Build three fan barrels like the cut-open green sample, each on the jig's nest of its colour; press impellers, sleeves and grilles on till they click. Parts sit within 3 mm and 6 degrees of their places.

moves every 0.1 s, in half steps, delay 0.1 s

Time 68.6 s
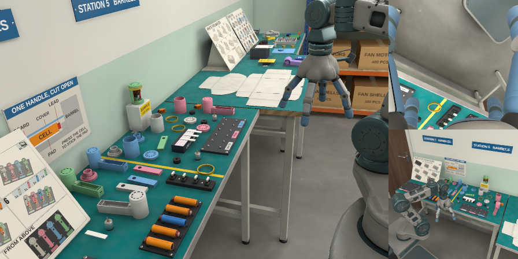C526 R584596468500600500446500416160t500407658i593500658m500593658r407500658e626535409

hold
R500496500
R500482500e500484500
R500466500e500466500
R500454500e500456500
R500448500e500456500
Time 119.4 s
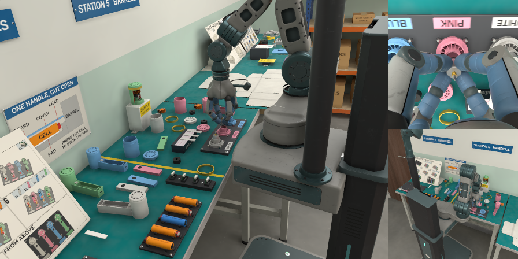C526 R519628528500600499409499459013t500485655i516500656m500518656r484500655e566512510

R499500499501500499500i473497483r525497485
Ri473497483r525497485
Ri473497483r525497485
Ri473497483r525497485e504506496
R503508500i473497483r525497485
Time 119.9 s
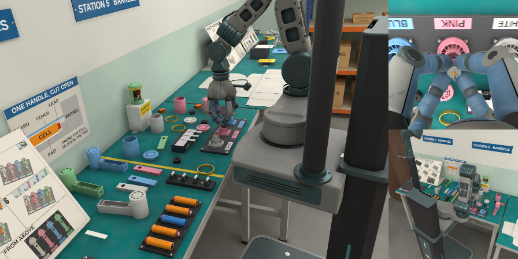C526 R520628528500600500409500459014t500485655i516500656m500518656r483500655e566512510

R504518499i473497483r525497485
R501522499t500512494i473497483r525497485
R500520500i473497483r525497485
R501516501i473497483r525497485
R500512500i473497483r525497485
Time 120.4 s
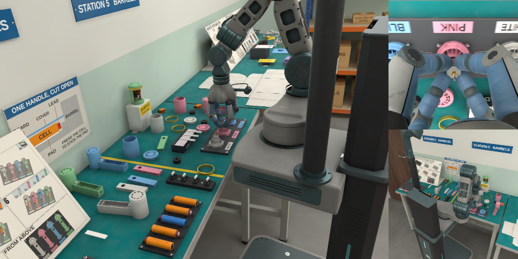C526 R520633528500600500409500459014t500485655i516500656m500518656r483500655e564513510

R500506500i473497483r525497485
Ri473497483r525497485
Ri473497483r525497485
Ri473497482r525497484
Rt500509495i479497488m500480489r519497489
Rt500503499i493499497m500493497r507499497
R500500500t500499500i501500500m500501500r499500500
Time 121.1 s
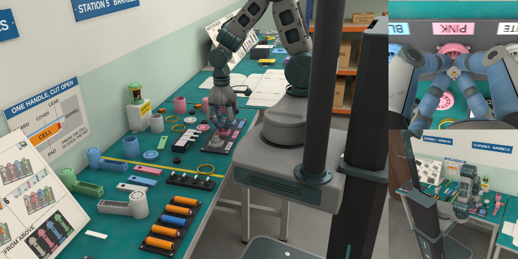C526 R520634528500600500409500459014t500485655i516500656m500518656r483500655e563514511

Rt500497500i503500500m500503500r497500500
Rt500495500i505500500m500505500r495500500
Rt500491500i508500500m500508500r492500500
R499496501t500492501i508500501m500507501r493500501
R500480506m500504501
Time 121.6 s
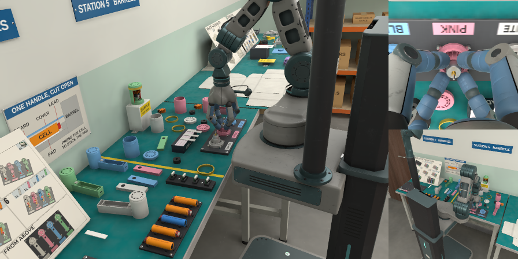C526 R520634528500600500409500459025t500479656i521500656m500523656r478500656e563514511

R501462513500502500500t500498501i501500501m500501500
R498448537500504500500t500504499i492500497m500492497r507500498
R494446565500506500500t500499501i501500500m500499500r499500501
R484464590500508500500t500506498i490500496m500489496r510500496
R475488601500508500500t500498501i504500502m500503502r497500502
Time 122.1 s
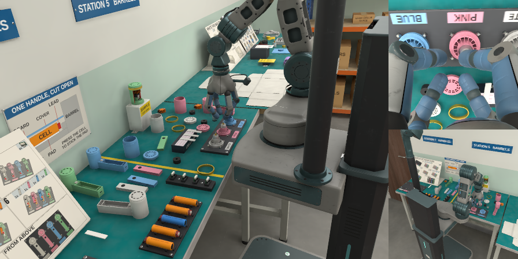C526 R520624536500600500408500461028t500476656i522500656m500523656r477500656e568512511

R470512601500508500500
R472524594501508499500
R480526573503506500500r497500501
R485522549501504501500
R493512525
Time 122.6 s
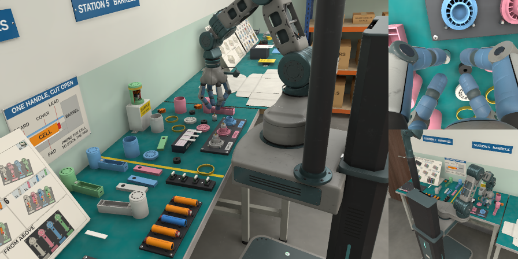C526 R513626560500600499406500467032t500474657i525500657m500525657r475500658e558517524

hold
R499500501
hold
R500504500
R499518499
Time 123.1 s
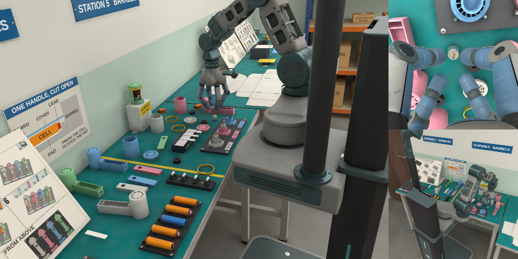C526 R513627563500600500405500468032t500474657i526500657m500526658r474500658e556519526

R500534500
R500544500
R500542500
R500534500
R500524500t500505500i495500500m500495500r505500500e497514506
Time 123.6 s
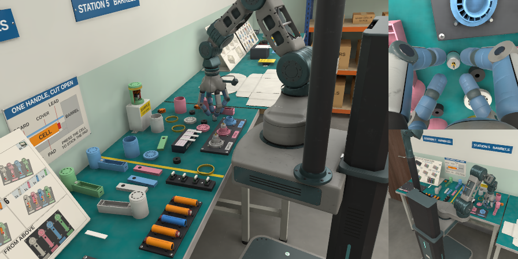C526 R512636563500600500405500468032t500474657i526500657m500526658r474500658e552521529

R500514500t500510500
R501506499t500504500i495500500m500495500r505500500
Rt500505500i495500500m500495500r505500500
Ri495500500m500495500r505500500
Rt500502500i497500499m500497499r503500499
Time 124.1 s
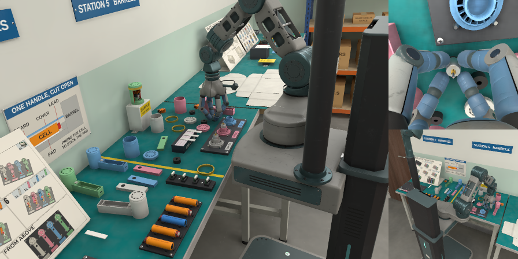C526 R512639563500600500405500468021t500481657i521500658m500520658r479500658e551524530

Rt500508496i488500494m500488494r512500494
R500498500t500515492i478500487m500478487r522500487
R503484497t500518489i474500483m500473483r527500483
R509468492501498499500i474500484m500473483
R524456478501494499500
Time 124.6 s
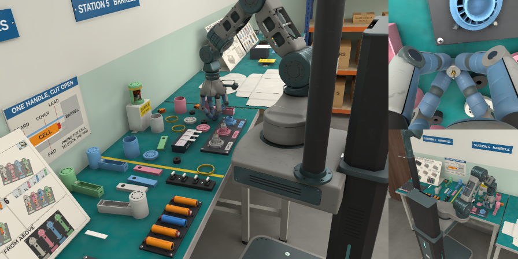C526 R513638563500600500405500468014t500484656i516500656m500517657r484500656e552523529

R540452464500492500500
R552460453500490500500
R558472448499490499500
R547490457499492499500
R533502470497494500500
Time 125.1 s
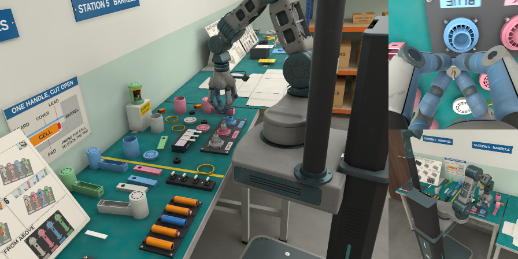C526 R523628553500600501408500461013t500484656i516500656m500517656r484500656e565515519

R515506484
R503502494500498500500
hold
hold
R501510501
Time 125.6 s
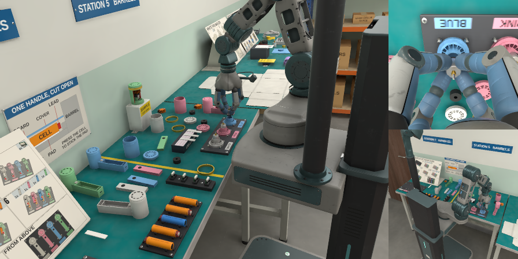C526 R527628549500600501409500458013t500484656i516500656m500517656r484500656e568514516

R501520501
R500522500
R500520500
R500516500
R500512500
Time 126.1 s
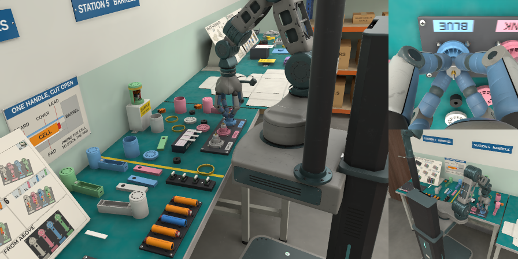C526 R528633549500600500409500458013t500484656i516500656m500517656r484500656e566515518

R500506500
hold
hold
Rt500509496i487500493m500486493r513500493
Rt500500501i500500501m500501500r499500500
R500500500t500498500i502500500m500502500r498500500
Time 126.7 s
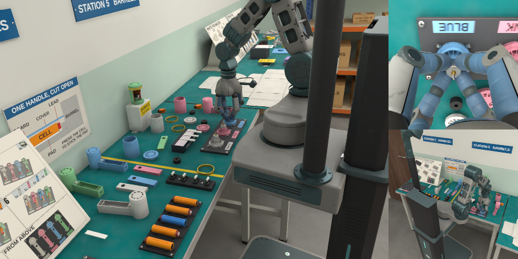C526 R528634549500600500409500458013t500484656i516500656m500517656r484500656e565515518

Rt500496500i504500500m500504500r496500500
R500502500t500492500i508500500m500507500r493500500
R500498500t500491500i509500500m500508500r492500500
R497480500500498500500t500494501i506500501r494500501
R491462502m500503501
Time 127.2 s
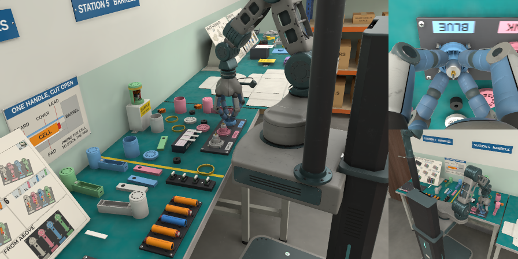C526 R528634550500600500409500458029t500476657i524500657m500524657r476500657e565515518

R476458509500494500500
R455464516500492500500
R431484522499488499500
R418504526499488499500
R420520525500488500500e433526534
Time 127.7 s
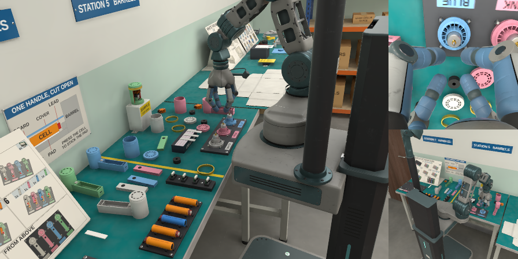C526 R519625552500600500412500453035t500473658i527500657m500527658r473500657e563515518

R430524521500488500500e442530528
R446522514501492501500
R461518511501494501500
R480510505
hold
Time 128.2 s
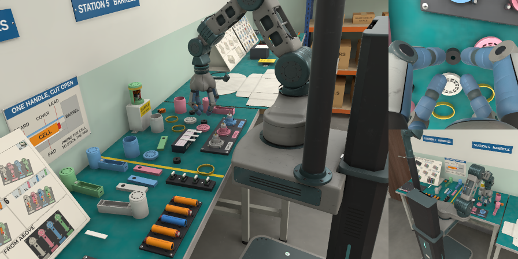C526 R502631557500600500416500445035t500473658i527500657m500527658r473500657e548521526

hold
hold
R501516499
R501532499
R500538500
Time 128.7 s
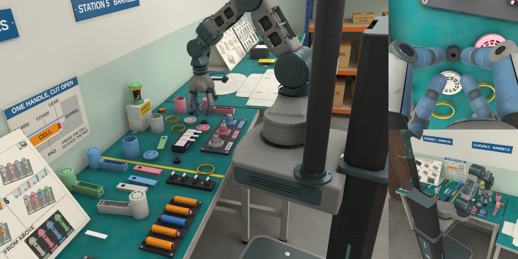C526 R501631558500600500417500445035t500473658i527500657m500527658r473500657e547522526

R500534500
R500528500
R500522500
R500518500
R500512500t500505500i495500500m500494500r505500500
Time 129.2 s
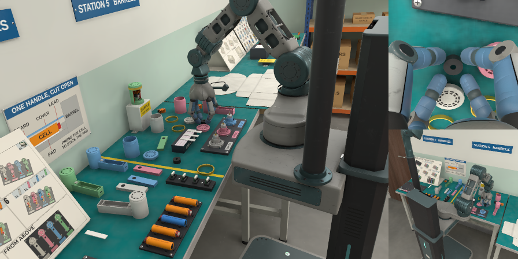C526 R501641558500600500417500445035t500473658i527500657m500527658r473500657e544525529

R500508500
Rt500505500i495500500r505500500
Rt500505500i495500500m500494500r505500500
Rt500505500i495500500m500494500r505500500
Rt500507497i490500495m500489495r510500495
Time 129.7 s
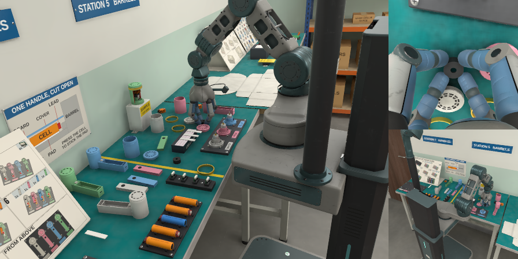C526 R501642557499600500417500444025t500479658i522500658m500523658r478500658e543525529

Rt500513492i479500488m500478487r520500488
R504504499t500517489i473500483m500472482r526500483
R506486495t500517490m500472483r526500484
R509464489500504500500i474500484r527500484
R520444471500508500500t500517491
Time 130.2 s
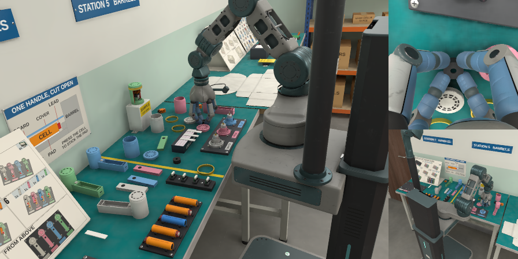C526 R501641557500600500417500445020t500481656i519500657m500520657r481500656e544525528

R531434450500510500500i473500483
R544438430500510500500
R551448419499512499500
R555464415499512499500
R552480418499512499500
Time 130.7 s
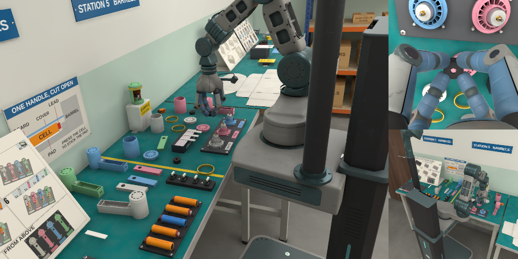C526 R510626543499600501412500452020t500481656i519500657m500520657r481500656e559514516

R543496434499508499500
R529506455499506499500
R514508477
R506504492
hold
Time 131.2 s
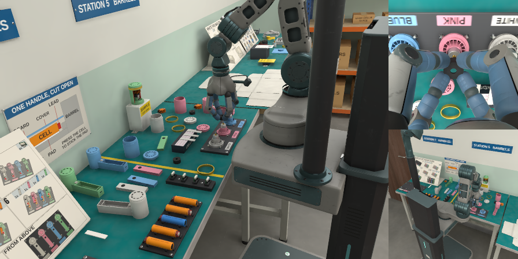C526 R520625528500600501409500459020t500481656i519500657m500520657r481500656e569511508

hold
R500510500
R501522499
R501526499
R500524500
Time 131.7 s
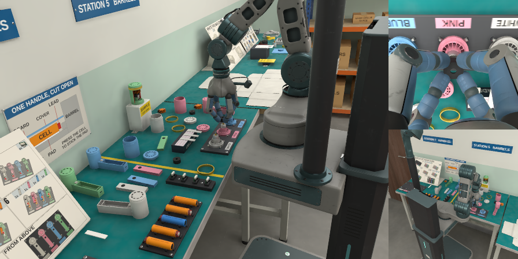C526 R520627528500600500409500458020t500481656i519500657m500520657r481500656e568511509

R500520500
R500518500
R500514500e493508501
R500512500
hold
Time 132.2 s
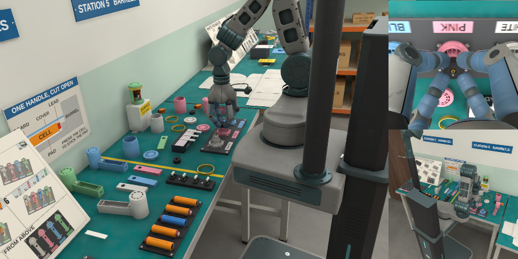C526 R520632528500600500409500458020t500481656i519500657m500520657r481500656e564513510

hold
Rt500513494i479500489m500479489r521500489
R500500500t500504498i493500497m500493497r507500497
Rt500499500i501500500m500501500r499500500
Rt500497500i503500500m500503500r497500500
Rt500495500i505500500m500505500r495500500
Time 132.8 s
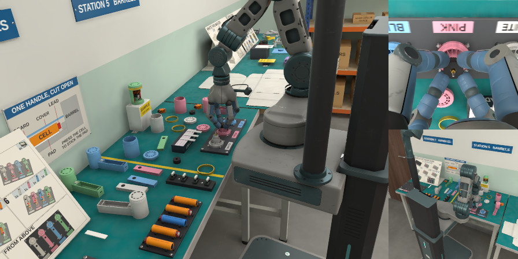C526 R520633528500600500409500458023t500480657i520500657m500521657r480500657e564513510

R500498500t500491500i510500500m500509500r491500500
R497484494
R491466484t500497500i504500500m500503500r496500500
R475456461t500500501
R458454439
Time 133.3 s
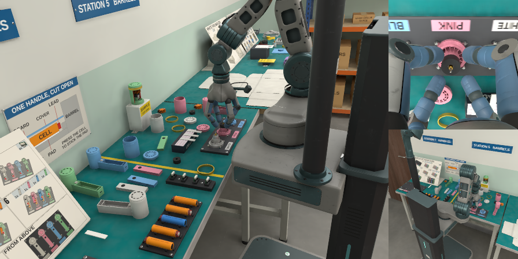C526 R520631527500600500409500458040t500471657i529500657m500530657r471500657e566512509

R440464422
R430476417
R425490417
R422502420
R420516421e419518482
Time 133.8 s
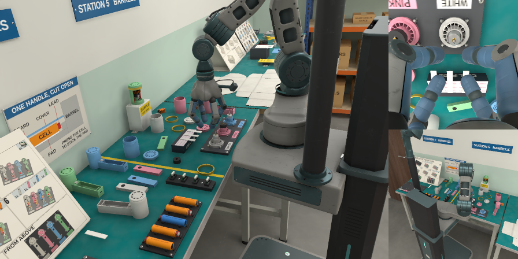C526 R504621508500600501409500459038t500471658i529500657m500529657r471500657e560511506

R419526425e415524478
R421532434e412528477
R423536443e418526478
R440532458r501500501e433526480
R459524470
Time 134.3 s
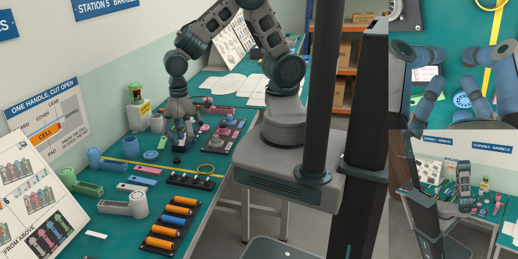C526 R483628489501600500409501459038t500471658i529500657m500529657r471500657e537517501

R479512486
R493504495
hold
hold
R499518501
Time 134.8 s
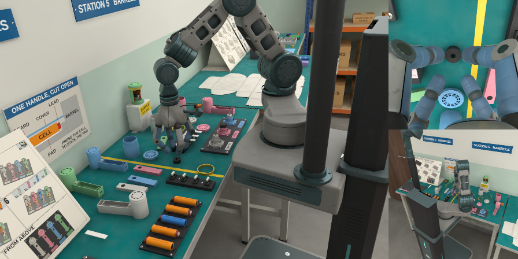C526 R477631485500600500409500458038t500471658i529500657m500529657r472500658e531520498

R500534500
R500542500
R500540500
R501534501
R501524501t500506500i495500501m500495501r506500500
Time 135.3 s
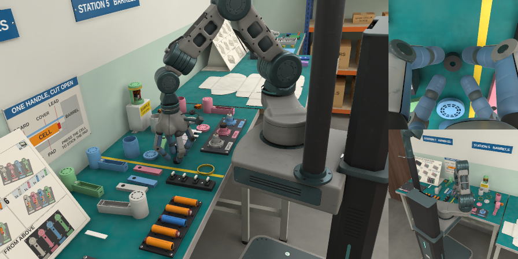C526 R477639485500600500409500458038t500471658i529500657m500529657r472500658e526523497

R500512500t500511500i489500501m500489501
R500506500t500508500i489500500m500489500r506500500
Rt500506500i494500500m500494500r506500500
Rt500502499i498500499r504500499
Rt500509496i488500494m500487494r511500495
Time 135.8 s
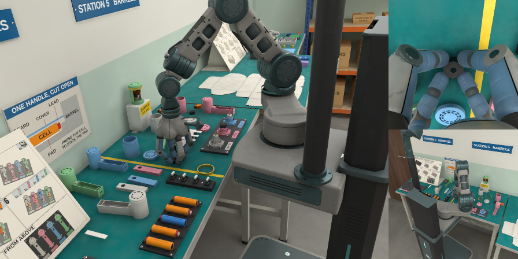C526 R477642485499600500409499458024t500479658i521500658m500522659r478500658e525524497

Rt500516491i477500487m500475486r521500488
R504504502500500497500t500521488i470500481m500468480r528500482
R506488503t500520489i471500482m500469481r527500483
R511468506
R523446514r526500484
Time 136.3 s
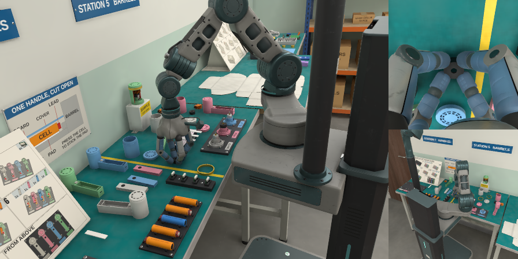C526 R477641485500600500409500458020t500481657i519500657m500521658r481500657e526524497

R540434526
R558436537
R571448546
R580466552
R585480555
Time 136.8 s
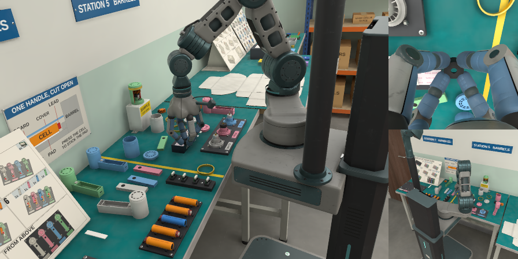C526 R489626493499600500409499458020t500481657i519500657m500521658r481500657e544515502

R584492554
R577498549
R559504538
R540506526
R521506514
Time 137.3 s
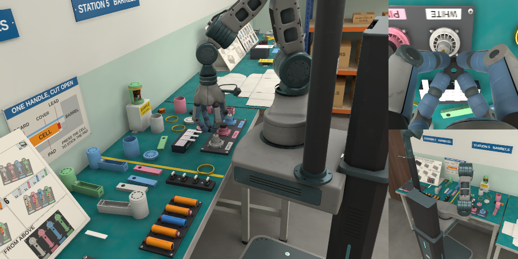C526 R508624505499600500409499458020t500481657i519500657m500521658r481500656e563511506

hold
hold
hold
hold
R500510500
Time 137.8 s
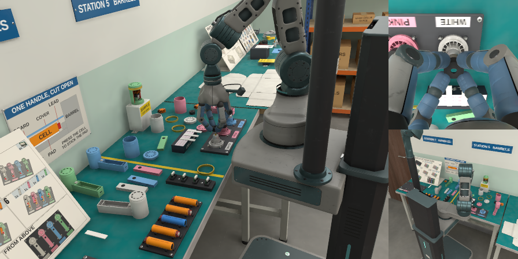C526 R512625507500600500409500458020t500481657i519500657m500521658r481500656e565511506

R501520501
R501524501m501469481r525500485e485508495
R500524500
R501520499
R500518500
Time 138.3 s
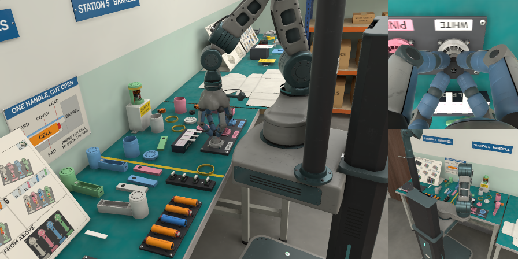C526 R512629507500600500409500458020t500481657i519500657m500521658r481500657e561512505

R500514500
R500512500m501469480
Rm501469480
Rm501469481
Rm501469481
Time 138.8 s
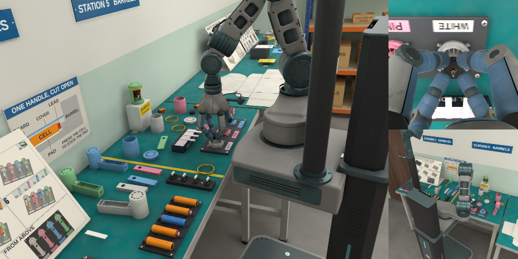C526 R512633507500600500409500458020t500481657i519500657m500520657r481500657e558513505

Rm501469481
Rt500515493i478500488m501476487r519500490
Rt500505498i492500497m500492496r507500497
R500500500t500499500i501500500m500501500r499500500
Rt500497500i503500500m500503500r497500500
R500500500t500495500i505500500m500505500r495500500
Rt500490500i510500500m500509500r490500500
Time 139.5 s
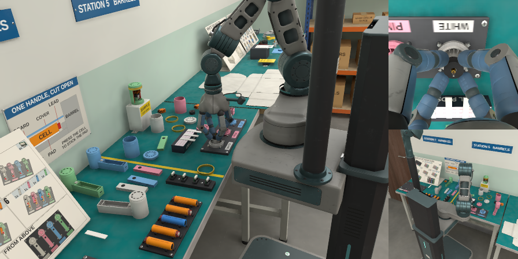C526 R512633507500600500409500458026t500478657i522500658m500523658r478500657e559513505

R500496500t500494500i506500500m500506500r493500500
R494476497t500493500i507500500m500506500r493500500
R485454489499498501500
R460440474497496503500
R434440460497494503500
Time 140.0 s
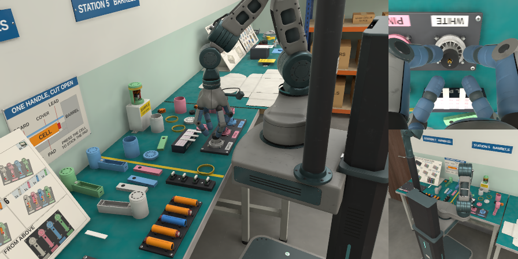C526 R510626506499600499409499458044t500468657i531500658m500531658r469500657e562512505

R415446448497494503500
R409456442496494501500
R405464440497494503500
R404470439497494503500
R404474439497492503500
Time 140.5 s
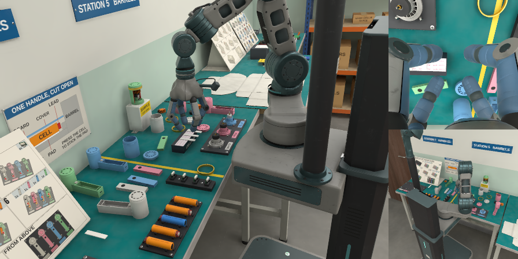C526 R487614492497600497412496453045t500468657i532500658m500532658r468500657e552512504

R404478439496492504500
R402484440496494504500e422526479
R401488439496494504500
R401492439496494504500
R399496440497494506500
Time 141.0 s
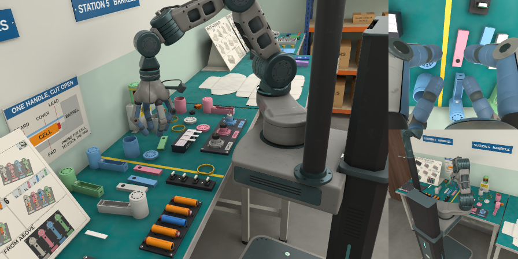C526 R461609476496600493415493448045t500468657i532500658m500532658r468500657e531517500

R401500439497494506500
R401504439497494506500
R401510442496494504500
R401516442496494504500
R402520443497494506500
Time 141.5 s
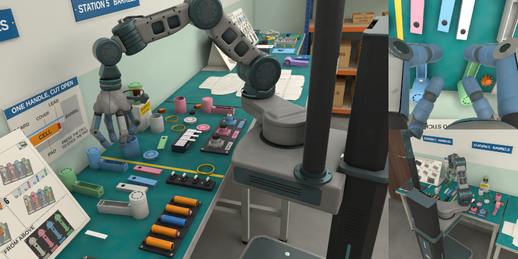C526 R435610460494599490418489443045t500468657i532500658m500532658r468500657e507526491

R402526443495494507500e413556460
R402534446495494507500
R405540449496494504500
R410548452496494504500
R418554458497494506500
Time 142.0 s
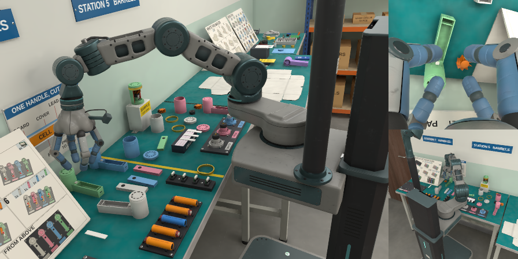C526 R409618445492599486422485439045t500468657i532500658m500532658r468500657e483540480

R438548470497496506500
R458538481498496504500
R479522492498498504500
hold
hold
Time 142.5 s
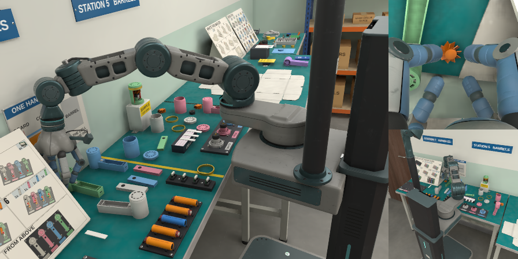C526 R397628439491598484425483436045t500468657i532500658m500532658r468500657e470552473

hold
R496516498506504497500
R492530497510508496500
R490542492512508495500
R490542495510506496500
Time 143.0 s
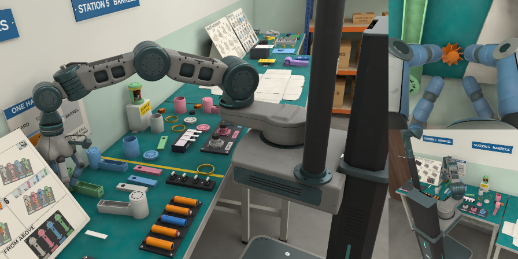C526 R396632439491599489422486439045t500468657i532500658m500532658r468500657e469554471

R494540497509504498500
R496536496506504497500
R497528497
R499520499
R499510499
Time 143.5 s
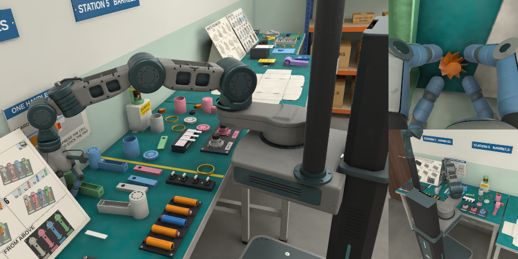C526 R395641438494600494420492441045t500468657i532500658m500532658r468500657e465560465

hold
hold
Rt500504501i495500500m500494500r504500501
Rt500504500r504500500
Rt500505500i495500500m500494500r504500500
